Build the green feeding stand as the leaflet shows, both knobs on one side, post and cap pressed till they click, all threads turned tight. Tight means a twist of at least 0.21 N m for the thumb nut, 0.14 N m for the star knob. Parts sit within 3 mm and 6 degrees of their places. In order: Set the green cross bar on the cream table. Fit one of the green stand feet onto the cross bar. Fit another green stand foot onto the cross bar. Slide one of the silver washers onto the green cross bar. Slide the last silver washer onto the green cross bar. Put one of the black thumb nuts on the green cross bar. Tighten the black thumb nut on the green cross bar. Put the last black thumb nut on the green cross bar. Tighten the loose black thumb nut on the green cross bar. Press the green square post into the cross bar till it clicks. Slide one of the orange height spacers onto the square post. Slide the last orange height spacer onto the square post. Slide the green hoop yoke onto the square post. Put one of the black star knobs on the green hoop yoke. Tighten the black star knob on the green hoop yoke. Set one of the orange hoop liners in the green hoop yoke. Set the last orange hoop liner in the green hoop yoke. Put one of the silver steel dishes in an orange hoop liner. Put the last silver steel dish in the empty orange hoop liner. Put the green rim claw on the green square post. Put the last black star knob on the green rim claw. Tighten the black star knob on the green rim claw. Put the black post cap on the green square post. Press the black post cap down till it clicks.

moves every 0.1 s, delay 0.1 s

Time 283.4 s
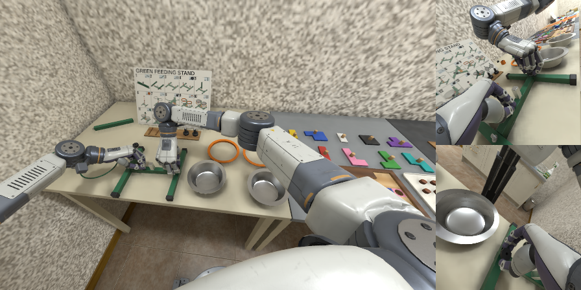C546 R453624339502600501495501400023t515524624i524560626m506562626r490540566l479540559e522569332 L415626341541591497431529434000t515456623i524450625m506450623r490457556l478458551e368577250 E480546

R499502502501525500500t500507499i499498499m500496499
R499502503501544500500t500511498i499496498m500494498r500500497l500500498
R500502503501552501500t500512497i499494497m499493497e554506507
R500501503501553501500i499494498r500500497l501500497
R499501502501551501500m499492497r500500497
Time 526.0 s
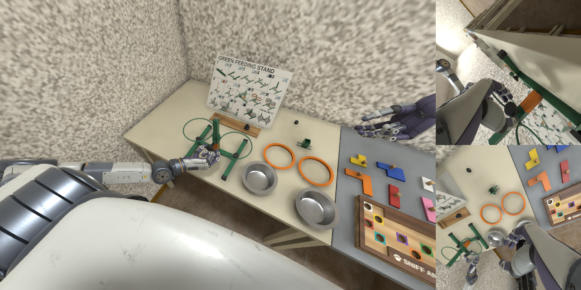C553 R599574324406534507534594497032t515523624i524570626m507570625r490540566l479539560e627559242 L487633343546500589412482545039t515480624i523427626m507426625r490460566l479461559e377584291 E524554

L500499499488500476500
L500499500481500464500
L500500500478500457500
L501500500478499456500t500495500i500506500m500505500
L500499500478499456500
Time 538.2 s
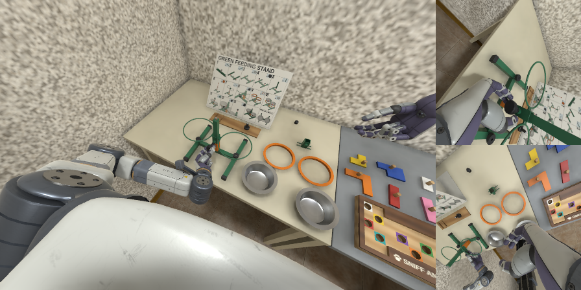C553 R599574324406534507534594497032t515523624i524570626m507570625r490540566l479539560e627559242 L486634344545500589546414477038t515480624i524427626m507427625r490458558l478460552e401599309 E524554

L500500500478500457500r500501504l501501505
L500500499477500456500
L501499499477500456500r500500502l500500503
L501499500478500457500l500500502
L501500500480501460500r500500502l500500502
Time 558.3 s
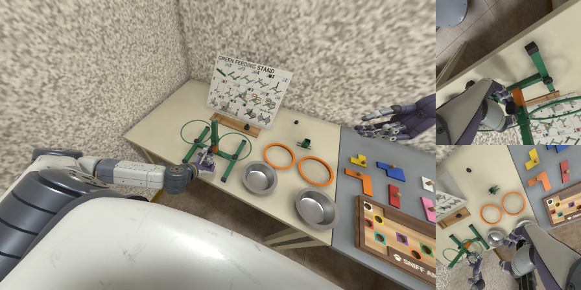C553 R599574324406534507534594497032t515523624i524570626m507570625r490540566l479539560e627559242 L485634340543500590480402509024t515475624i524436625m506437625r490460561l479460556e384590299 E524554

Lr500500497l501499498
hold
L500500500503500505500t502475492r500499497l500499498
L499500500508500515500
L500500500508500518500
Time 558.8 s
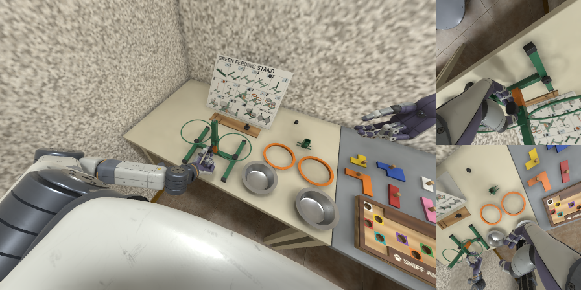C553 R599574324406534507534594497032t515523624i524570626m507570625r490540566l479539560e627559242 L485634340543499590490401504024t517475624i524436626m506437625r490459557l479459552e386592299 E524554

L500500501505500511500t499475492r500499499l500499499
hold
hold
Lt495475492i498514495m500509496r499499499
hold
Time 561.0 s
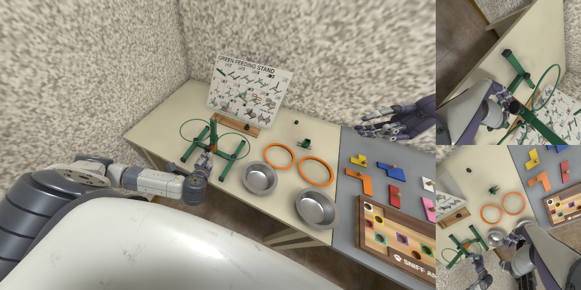C554 R599574324406534507534594497032t515523624i524570626m507570625r490540566l479539560e627559242 L485634340543500590538409481003t506459620i525437626m506446623r490457556l478458551e398603301 E524554

Lt509502502i498507498m500498501
hold
Lt506499501i499510498m500502500
L500498500
Li499510498
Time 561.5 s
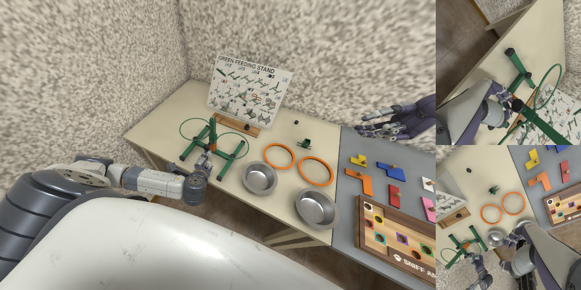C554 R599574324406534507534594497032t515523624i524570626m507570625r490540566l479539560e627559242 L485634340543500590538409481002t512459622i524438626m506446623r490457556l478458550e398603301 E524554

Lt504497499i498511497m499503499
Lt504494498i497512496m499504499
Lt504492497i497513496
Lt504490496i497514495m500505498
L497498495
L494498487t504491497
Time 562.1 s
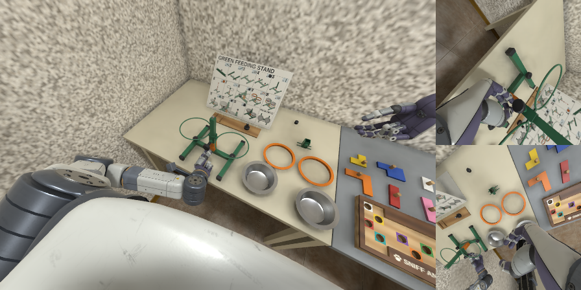C554 R599574324406534507534594497032t515523624i524570626m507570625r490540566l479539560e627559242 L485634340543500590538409481000t513457621i524440626m506448623r490457556l478458550e398603301 E524554

L490499479t503495499i499511497m500502499l501501501
L488499475t502507502i500500499m500491501r500501504l500500503
L490499479t501521503i500487499m500480502r500503508l501502506
L496499489t501526503i501484499m500480502r500502505
Lt501522502i499489498m500484501l500501503
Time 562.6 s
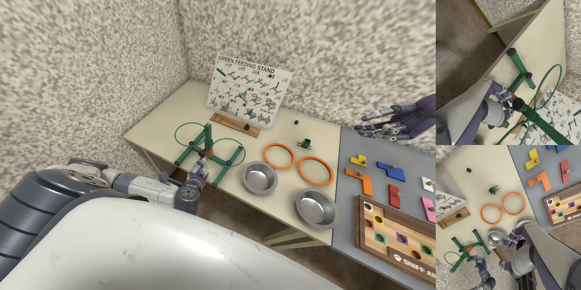C553 R599574324406534507534594497032t515523624i524570626m507570625r490540566l479539560e627559242 L480634330543499590538409481023t515469624i524429626m506434625r490459562l478460555e394603297 E524554

Lt500510500i499493499r500500502l500500502
Lt500503500
Li500501500r500500502l500500502
Lr500500502
L500500500t500499500
Ll501501501
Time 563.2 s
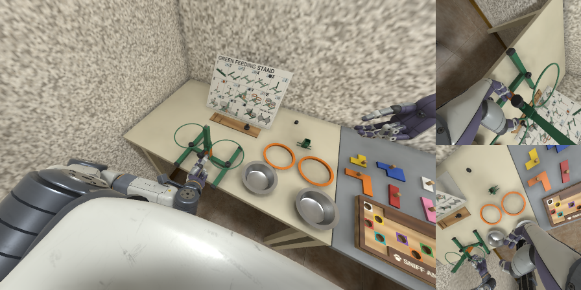C553 R599574324406534507534594497032t515523624i524570626m507570625r490540566l479539560e627559242 L480634330543499590538409481046t515483625i523423625m506423626r490460566l478460559e394603297 E524554

hold
hold
L500501500
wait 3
L495500504500503500500
L490500507500506500500
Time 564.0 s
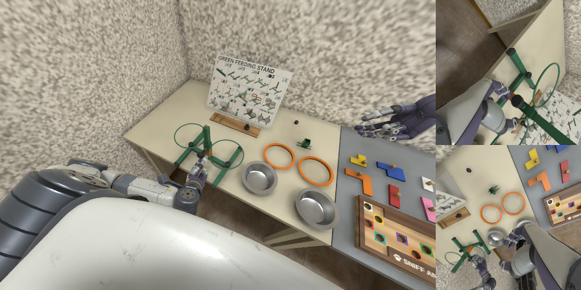C553 R599574324406534507534594497032t515523624i524570626m507570625r490540566l479539560e627559242 L480634330544499590538409481046t515483625i523423625m506423626r490460566l479461560e393601297 E524554

L487500509500508500500
L488500508499508500500
L493500505
hold
hold
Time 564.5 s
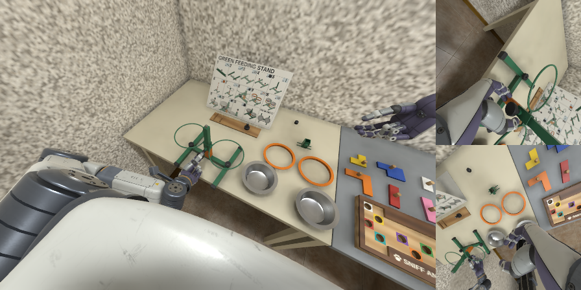C553 R599574324406534507534594497032t515523624i524570626m507570625r490540566l479539560e627559242 L475634334553500585536409478046t515483625i523423625m506423626r490460566l479461560e385591299 E524554

Lt500495500i500504501m500505500
hold
Lt500495500i500505500m500505500
Lt500496500i500506500m500505500
Lt500501500i500506500m500505500
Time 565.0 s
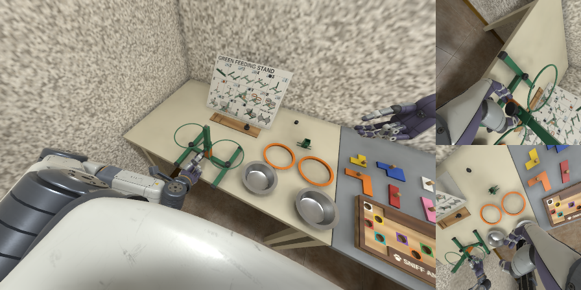C553 R599574324406534507534594497032t515523624i524570626m507570625r490540566l479539560e627559242 L475634334553500585536409478036t515479625i523428626m506428626r490460566l479461560e385591299 E524554

Lt500501500i500506500m500506500
Li500506500m500506500
Li500506500m500506500
Li500506500m500506500
Lm500500499
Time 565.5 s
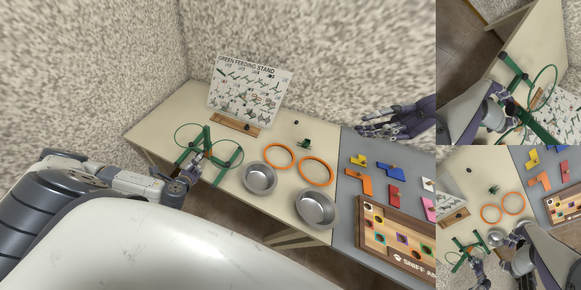C553 R599574324406534507534594497032t515523624i524570626m507570625r490540566l479539560e627559242 L475634334553500585536409478028t515480625i524437626m506437626r490460566l479461560e385591299 E524554

Lt501491499i500503499m500502499r500500499l500500499
Lt501484497i499504498m500504498r500500497l500500497
Lt501480496i499507497m500508497
L500499500t501483496i499509497r500500497l501499497
L501498500t501483496i499510497m500510496r500500497
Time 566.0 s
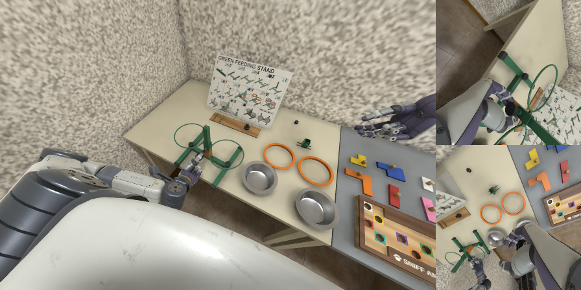C553 R599574324406534507534594497032t515523624i524570626m507570625r490540566l479539560e627559242 L475634334553500585536409478025t515477625i524437626m506437626r490460563l479461557e385591299 E524554

L503498502500499500500i498510497r500500497l501499498
L505499505500498500500r500500497l500500498
L507499507501498500500
L508499507501498500500r500499497l500500498
L507499507500498500500
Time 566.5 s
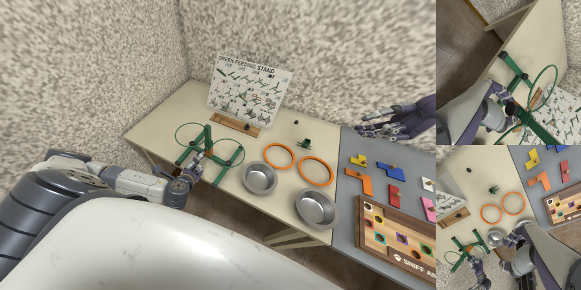C553 R599574324406534507534594497032t515523624i524570626m507570625r490540566l479539560e627559242 L478634335551500586536409478025t515477625i524438626m507437625r490460559l479460554e389595300 E524554

L506500506500498500500
L504501504t502483496r500499499l500499499
L502502502
hold
Lt501487497i499507498m499507497
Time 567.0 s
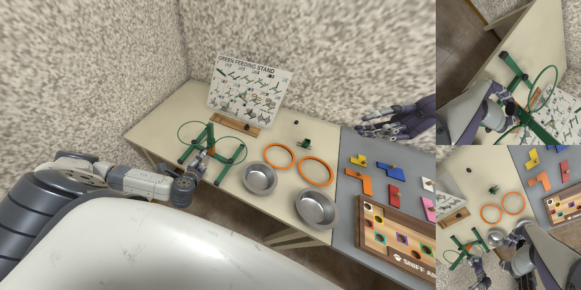C553 R599574324406534507534594497032t515523624i524570626m507570625r490540566l479539560e627559242 L480634338549500587537409479025t515477625i524438626m507438625r490458557l478459552e390596300 E524554

Lt500496499i500503499m500502499
Lt500501500i500499500m500499500
Lt500503500i500497500m500497500
Lt500505500i500495500m500495500
Lt500510500i500485500m500485500r500502503l501502502
Lt500504500i499488500m500488500r500501506l501503503
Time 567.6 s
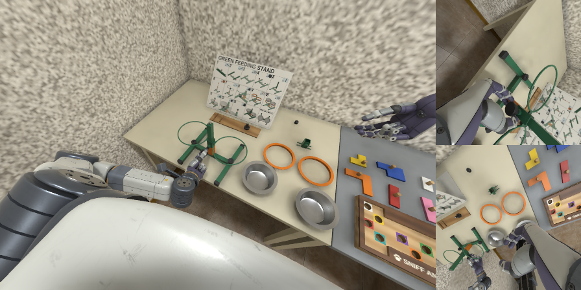C553 R599574324406534507534594497032t515523624i524570626m507570625r490540566l479539560e627559242 L480634338549500587537409479035t515482624i524433626m507433625r490458557l478459552e390596300 E524554

Lt500499500m500493500l500501505
Lt500497500i500499500r500501503l500500504
Lr500500502l500500502
L499500498r500500502l500500502
L495500490
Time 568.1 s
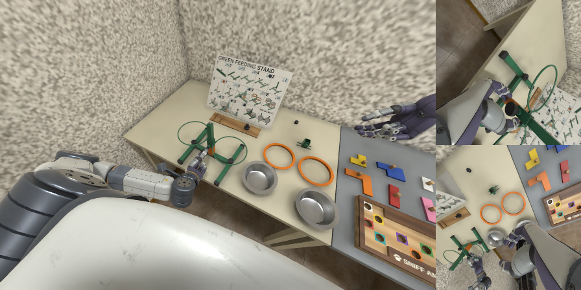C553 R599574324406534507534594497032t515523624i524570626m507570625r490540566l479539560e627559242 L480634338549500587537409479046t515483625i524423626m507423625r491460564l479461557e390596300 E524554

L490500482r500500502l500500502
L487500478
L487500479
L493500487
hold
